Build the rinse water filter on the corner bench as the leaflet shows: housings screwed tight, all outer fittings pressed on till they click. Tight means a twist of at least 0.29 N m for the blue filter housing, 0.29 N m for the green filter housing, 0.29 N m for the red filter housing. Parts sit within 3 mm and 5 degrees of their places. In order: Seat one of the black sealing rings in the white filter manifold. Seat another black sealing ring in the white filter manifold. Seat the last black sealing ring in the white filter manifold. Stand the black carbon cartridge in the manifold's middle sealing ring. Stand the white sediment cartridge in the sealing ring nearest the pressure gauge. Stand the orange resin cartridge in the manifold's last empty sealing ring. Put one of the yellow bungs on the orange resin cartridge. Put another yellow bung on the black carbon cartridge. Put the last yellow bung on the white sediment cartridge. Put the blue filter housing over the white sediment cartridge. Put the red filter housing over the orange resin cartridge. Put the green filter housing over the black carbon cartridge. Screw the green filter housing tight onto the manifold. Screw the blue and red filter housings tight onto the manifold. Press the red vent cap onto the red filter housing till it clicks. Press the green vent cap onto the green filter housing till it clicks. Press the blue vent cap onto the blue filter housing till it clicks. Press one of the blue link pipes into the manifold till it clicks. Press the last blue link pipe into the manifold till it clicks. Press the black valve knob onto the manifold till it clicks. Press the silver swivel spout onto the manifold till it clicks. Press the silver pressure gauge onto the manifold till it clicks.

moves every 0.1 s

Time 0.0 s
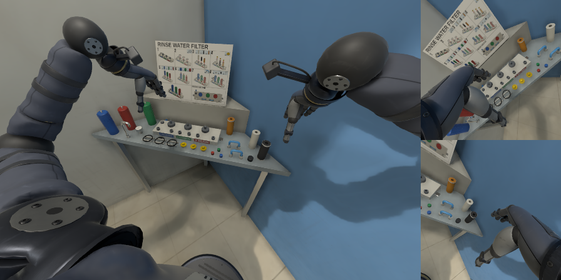C544 R561569329500600500541500591096t515488623i521606624m504606625r487607622l472604602e617546267 L453567362500600500459500409096t515512623i521394624m504394625r487393622l472396602e391569306 E524544

hold
R500498500 L500498500
R500493500e500493500 L500493500e500493500
R500487500e500486500 L500487500e499486499
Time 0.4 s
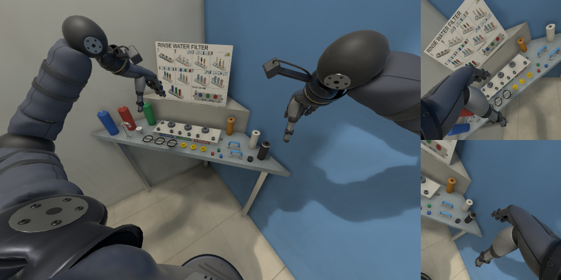C544 R561568329500600500541500591096t515488623i521606624m504606625r487607622l472604602e617547267 L453566362500600500459500409096t515512623i521394624m504394625r487393622l472396602e391570306 E524544

R500481499e500481500 L500480499e500481500
R500476499e500478500 L500476499e502480503
R500474499e499477500 L500474500e503480504
R500479500e499480500 L500479500e502482502
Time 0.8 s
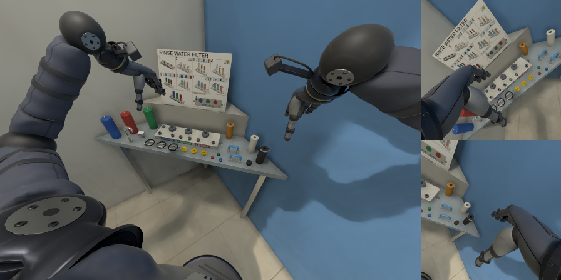C544 R561566329500600500540500591096t515488623i521606624m504606625r487607622l472604602e617546267 L453564362500600500459500409096t515512623i521394624m504394625r487393622l472396602e392570307 E524544

R500483500e500483500 L501484500e500483500
R500484500e500484500 L501484500e499483499
R500484500e500484500 L500483499e500483500
R500483500e500484500 L500483499e500484500
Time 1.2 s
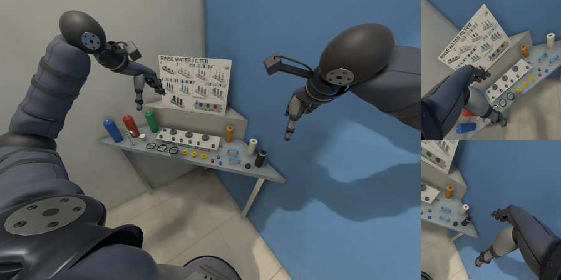C544 R561566329500600500540500591096t515488623i521606624m504606625r487607622l472604602e617545267 L453564362500600500459500409096t515512623i521394624m504394625r487393622l472396602e392569307 E524544

R500485500e500484500 L500485500e500484499
R500482500e500482500 L500482500e500482500
R501482500e500482500 L500482500e500482500
R500481499e500482500 L500481500e500482500
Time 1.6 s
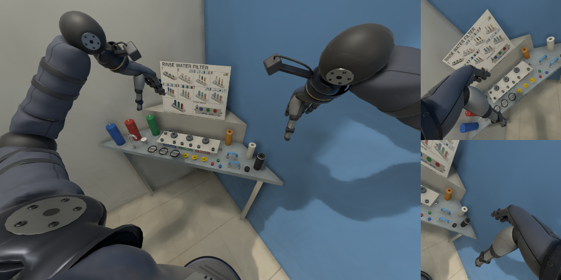C544 R561567329500600500541500591096t515488623i521606624m504606625r487607622l472604602e617546267 L453565362500600500459500409096t515512623i521394624m504394625r487393622l472396602e392570307 E524544

R500482499e500482500 L501481500e500481500
R500482500e500481500 L500482499e500481499
R500483500e501481500 L500483499e498480497
R500486500e501483500 L500486500e496479495
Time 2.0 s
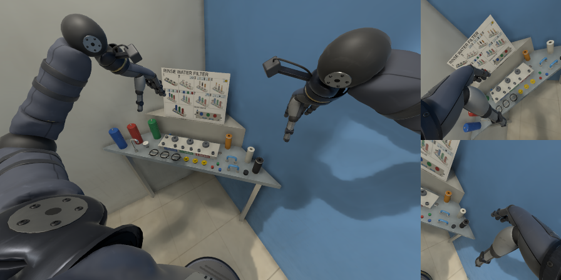C544 R561568329500600500541500591096t515488623i521606624m504606625r487607622l472604602e617545267 L453566362500600500459500409096t515512623i521394624m504394625r487393622l472396602e392569307 E524544

R500491500e501490500 L500491500e497486497
R500497499
hold
hold
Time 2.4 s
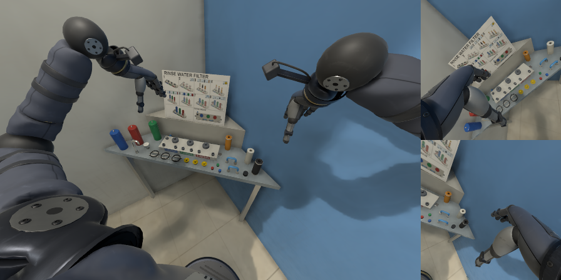C544 R561569329500600500540500591096t515488623i521606624m504606625r487607622l472604602e617546267 L453567362500600500459500409096t515512623i521394624m504394625r487393622l472396602e391569306 E524544

hold
R500499500
L500500499
L502503500500501500500
L507510501500503501500e504508503
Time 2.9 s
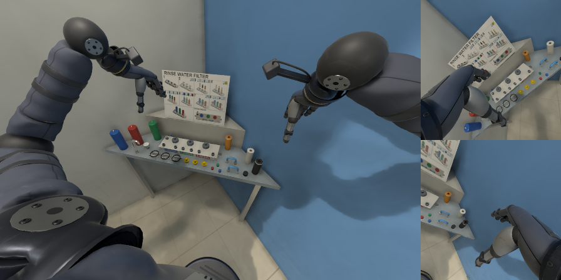C544 R561568329500600500541500591096t515488623i521606624m504606625r487607622l472604602e617546267 L454567362500600500459500409096t515512623i521394624m504394625r487393622l472396602e391569306 E524544

L512518501500505502500e507513505
L516526500500507503500e506517503
L519533499499509503500e508522503
L522539496499511502500e511528502
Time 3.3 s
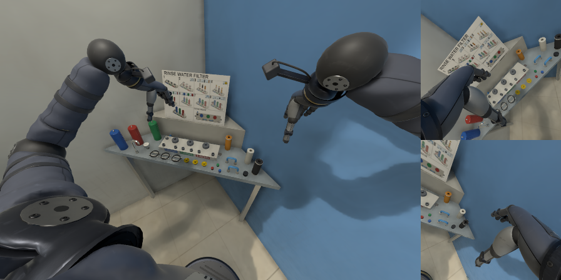C544 R561569329500600500540500591096t515488623i521606624m504606625r487607622l472604602e617546267 L460579362496600499450497414096t515512623i521394624m504394625r487393622l472396602e394577308 E524544

L525544492500512502500e512533499
L526548488500512502500e512537495
L525551484499512501500e512540490
L523552480499512500500e511542483
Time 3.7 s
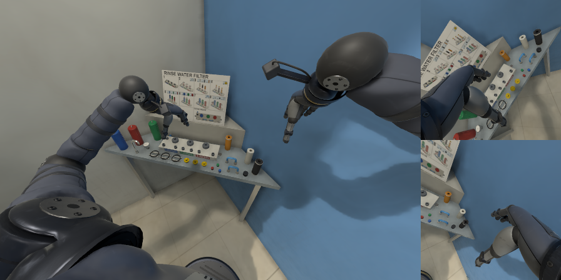C544 R561569329500600500541500591096t515488623i521606624m504606625r487607622l472604602e617546267 L471600357494600499435495424096t515512623i521394624m504394625r487393622l472396602e399592305 E524544

L521551476500511499500e511543477
L519548472500510498500e510541471
L515544469499509498500e509538466
L511540469500507498500e508534462
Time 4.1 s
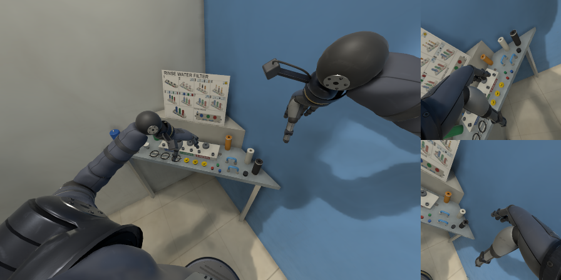C544 R561568329500600500541500591096t515488623i521606624m504606625r487607622l472604602e617546267 L478619347496600500425496434096t515512623i521394624m504394625r487393622l472396602e404610293 E524544

L509536469500505498500e507530459
L506531470500504498500e506525459
L503526473500503498500e505520461
L500521477e504515464
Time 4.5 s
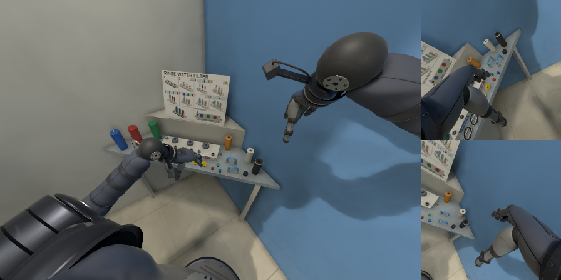C544 R561569329500600500541500591096t515488623i521606624m504606625r487607622l472604602e617546267 L482635333499600500420499441096t515512623i521394624m504394625r487393622l472396602e407622275 E524544

L499517480e504510469
L499512484e503506476
L499508489e502504483
L500504494e501503491
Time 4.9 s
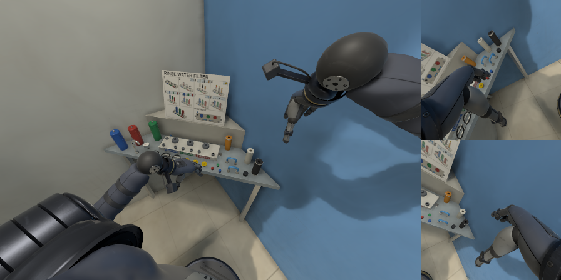C544 R561569329500600500540500591096t515488623i521606624m504606625r487607622l472604602e617546267 L482641326500600500419500441096t515512623i521394624m504394625r487393622l472396602e408625264 E524544

L500502498
hold
hold
hold
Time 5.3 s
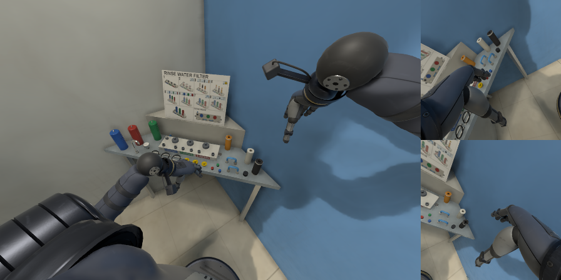C544 R561569329500600500541500591096t515488623i521606624m504606625r487607622l472604602e617546267 L481642325499600500419499441096t515512623i521394624m504394625r487393622l472396602e408625263 E524544

R504509495500498500500e507499492
R509519491500496500500e516502483
R516530485500494500500e522511476
R520539481500492500500
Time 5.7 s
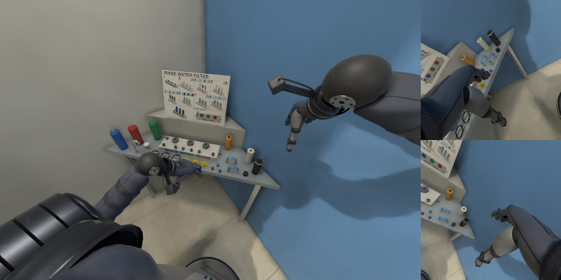C544 R565576326500600500535500594096t515488623i521606624m504606625r487607622l472604602e623548260 L482641325500600500419500441096t515512623i521394624m504394625r487393622l472396602e409625263 E524544

R522544478500491500500
R523546477500490500500e525534461 Le500500500
R521546475500490501500e522535457
R520545472500491501500e518527454
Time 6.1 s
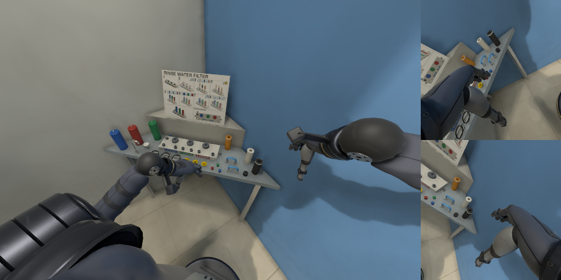C544 R573594317500600500523500597096t515488623i521606624m504606625r487607622l472604602e634562244 L481641325499600500419499441096t515512623i521394624m504394625r487393622l472396602e408626263 E524544

R519544469500491500500e516520449
R517543467500491500500e512516448
R516542465500491500500e509510447
R516541463500492500500
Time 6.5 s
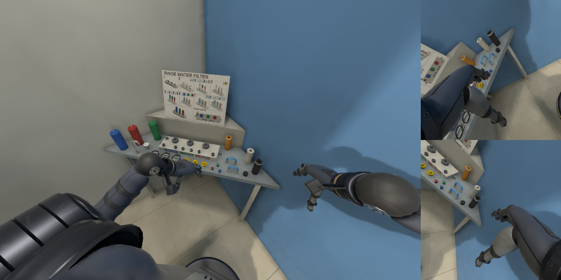C544 R581614303500600500509500600096t515488623i521606624m504606625r487607622l472604602e640569221 L481642325499600500419499441096t515512623i521394624m504394625r487393622l472396602e408626263 E524544

R515539462500492500500
R513539462500492500500
R512537463500493500500
R511533466500493500500
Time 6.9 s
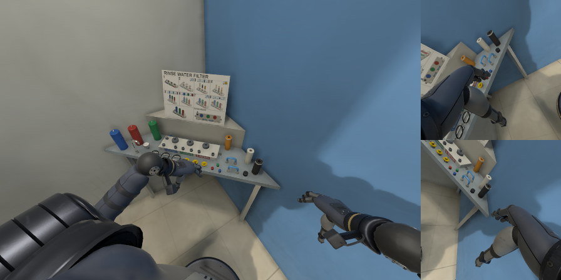C544 R588633285500600500495500600096t515488623i521606624m504606625r487607622l472604602e640569198 L481641325500600500419499441096t515512623i521394624m504394625r487393622l472396602e408625263 E524544

R509526474499494500500
R507518483499497500500 L500500500
R503509492500499500500
hold
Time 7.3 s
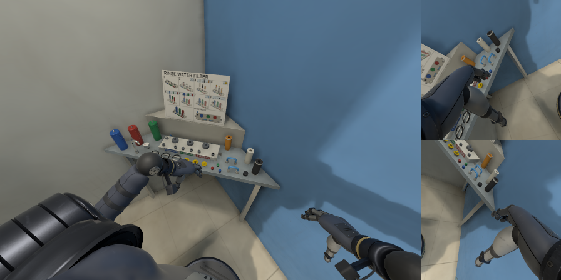C544 R591641276500600500489500599096t515488623i521606624m504606625r487607622l472604602e638567190 L481641325499600500419499441096t515512623i521394624m504394625r487393622l472396602e408625263 E524544

hold
hold
R500499500500500501500
R497500501500501503500
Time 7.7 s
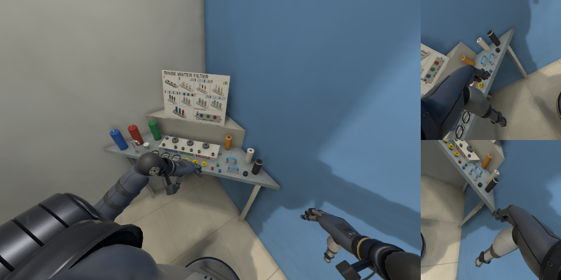C544 R591641276499600500490500599096t515488623i521606624m504606625r487607622l472604602e638567190 L482641325499600500419499441096t515512623i521394624m504394625r487393622l472396602e408625263 E524544

R492500502499503506500
R486500503498504511500
R480500504498506517500
R474499506497509521500
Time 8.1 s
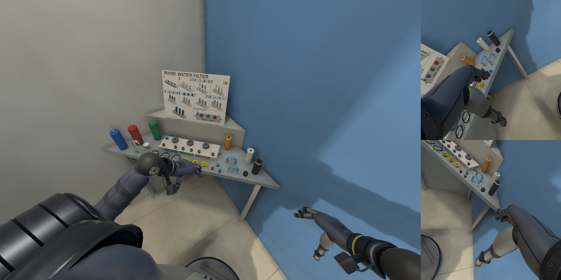C544 R583641278479598498498501600096t515488623i521606624m504606625r487607622l472604602e638568191 L482641325499600500419499441096t515512623i521394624m504394625r487393622l472396602e408625263 E524544

R469496508496512526500
R466492510495514530500
R464487512493516534500
R463482516491518539500
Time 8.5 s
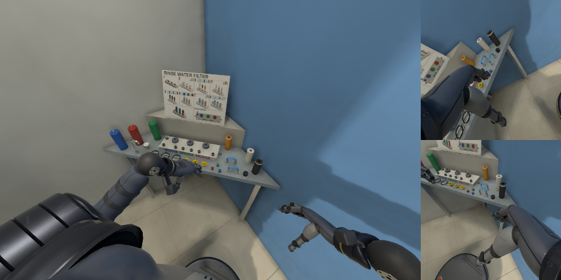C544 R566636283436576499517515598096t515488623i521606624m504606625r487607622l472604602e639572196 L482641325499600500419499441096t515512623i521394624m504394625r487393622l472396602e408625263 E524544

R465478519489520543500e497519511
R469473523486523546500
R475469527483524550500
R483466532482525553500
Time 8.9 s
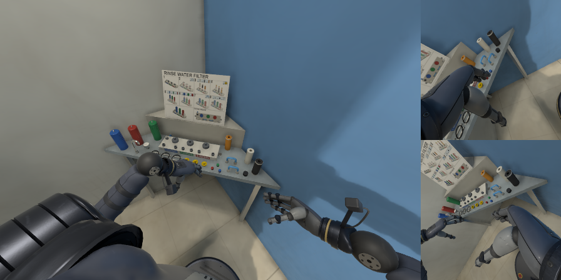C544 R552621295403516518524553582096t515488623i521606624m504606625r487607622l472604602e638580201 L482641325499600500419499441096t515512623i521394624m504394625r487393622l472396602e408625263 E524544

R494467537480527556500
R506472539477528559500
R518479540475528562500
R529489539475528564500
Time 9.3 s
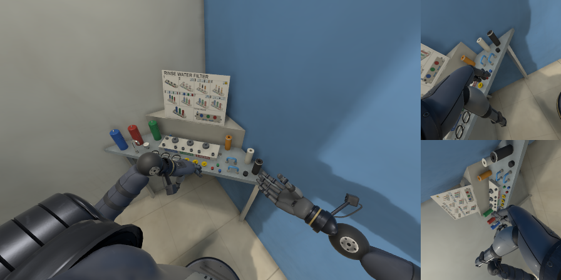C544 R558607314438452562486584552096t515488623i521606624m504606625r487607622l472604602e634591207 L482641325499600500419499441096t515512623i521394624m504394625r487393622l472396602e408625263 E524544

R538502536475529565500
R544516531475530567500
R547532524475531567500
R541536513479530566500
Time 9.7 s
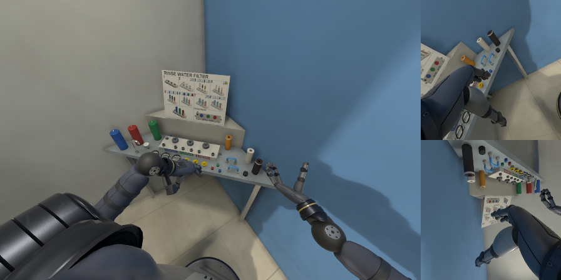C544 R580617327526463589430556544096t515488623i521606624m504606625r487607622l472604602e627604208 L482641325499600500419499441096t515512623i521394624m504394625r487393622l472396602e408625263 E524544

R529522502485528562500
R517510493488527557500
R508509486488525553500
R500515481488523550500
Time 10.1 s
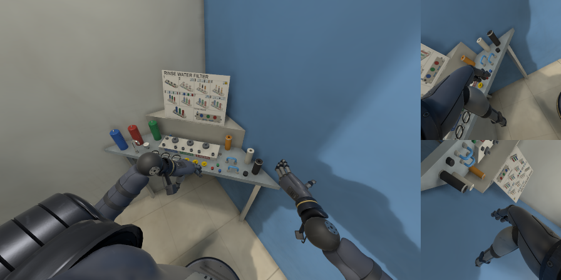C544 R589626323567524570427501569096t515488623i521606624m504606625r487607622l472604602e620613207 L482641325499600500419499441096t515512623i521394624m504394625r487393622l472396602e408625263 E524544

R494518478487522546500
R489519475485520543500
R483518472485517539500
R479516471485516535500e483514494
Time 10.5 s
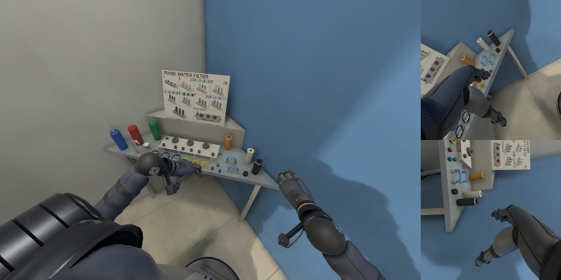C544 R583636310551576541457481588096t515488623i521606624m504606625r487607622l472604602e613620205 L482641325499600500419499441096t515512623i521394624m504394625r487393622l472396602e408625263 E524544

R478513471485514532500e483514494
R478510472485512528500e486511495
R479506473486510523500e488509496
R480504476488508520500
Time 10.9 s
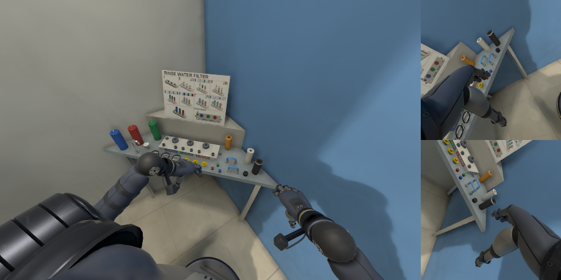C544 R572641297520597515480489597096t515488623i521606624m504606625r487607622l472604602e607625202 L482641325499600500419499441096t515512623i521394624m504394625r487393622l472396602e408625263 E524544

R482503479489506516500
R486501482491505513500
R489500486493504510500
R492499490495502507500
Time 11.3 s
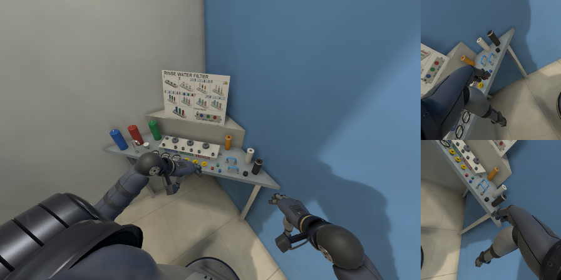C544 R566642290503600503488497599096t515488623i521606624m504606625r487607622l472604602e604626201 L482641325499600500419499441096t515512623i521394624m504394625r487393622l472396602e408625263 E524544

R496499494497501504500
R498500498498501501500
hold
R500500500
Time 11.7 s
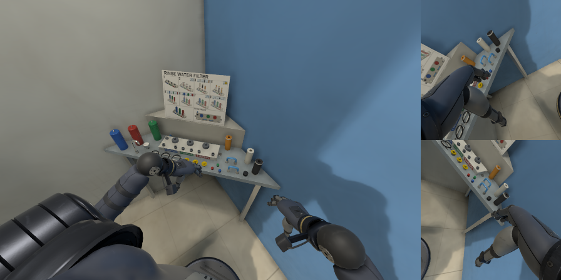C544 R564641288500600500490500599096t515488623i521606624m504606625r487607622l472604602e603627201 L482641325499600500419499441096t515512623i521394624m504394625r487393622l472396602e408625263 E524544

hold
hold
B500500504
B500500511
B500500521
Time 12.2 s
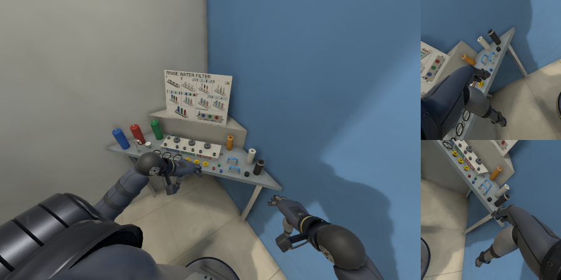C544 R564641288500600500490500599096t515488623i521606624m504606625r487607622l472604602e603627200 L481641325499600500419499441096t515512623i521394624m504394625r487393622l472396602e408625264 E524544

L499500500500500499500 B500500529
R499500501 B500500537
L499500500 B500500545
B500500552
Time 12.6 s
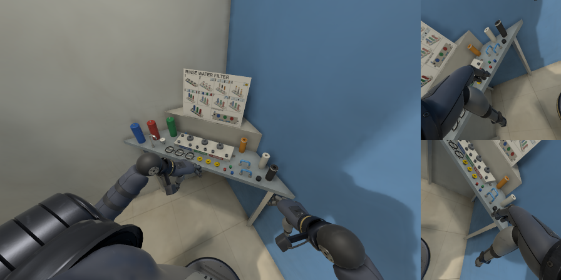C544 R564641288500600500490500599096t515488623i521606624m504606625r487607622l472604602e603627201 L481641325500600500419500441096t515512623i521394624m504394625r487393622l472396602e408625263 E524544

B500500558
L499500500 B500500564
B500500569
R499500500500499500500 B500500573
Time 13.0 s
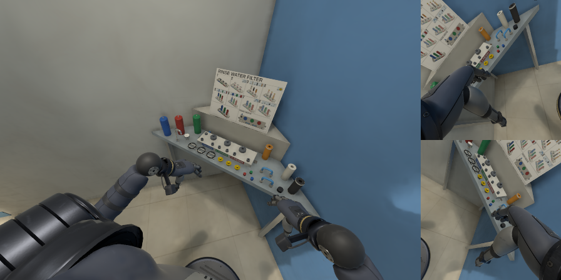C544 R564641288500600500489500599096t515488623i521606624m504606625r487607622l472604602e603627198 L481641325500600500419500441096t515512623i521394624m504394625r487393622l472396602e409625265 E524544

B500500576
B500500579
B500500581
B500500581
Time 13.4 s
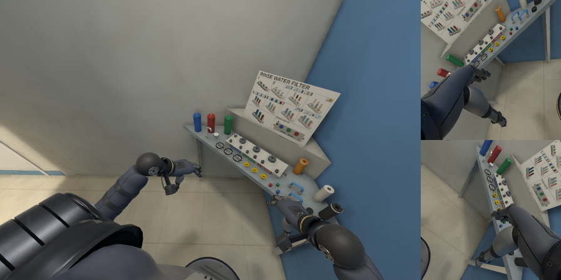C544 R564641288500600500489500599096t515488623i521606624m504606625r487607622l472604602e603627198 L481641325500600500419500441096t515512623i521394624m504394625r487393622l472396602e409625265 E524544

B500500581
B500500580
R500499500 B500500577
B500500573
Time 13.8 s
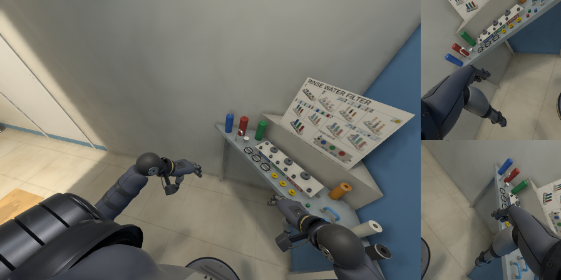C544 R564641288500600500489500599096t515488623i521606624m504606625r487607622l472604602e604627201 L481641325500600500419500441096t515512623i521394624m504394625r487393622l472396602e408625262 E524544

B500500570
B500500565
B500500559
B500500552
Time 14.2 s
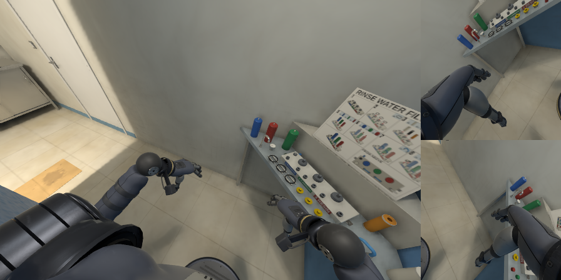C544 R564641288500600500489500599096t515488623i521606624m504606625r487607622l472604602e603627199 L481641325500600500419500441096t515512623i521394624m504394625r487393622l472396602e409625264 E524544

B500500546
B500500538
R501500499 B500500530
L501500500 B500500522
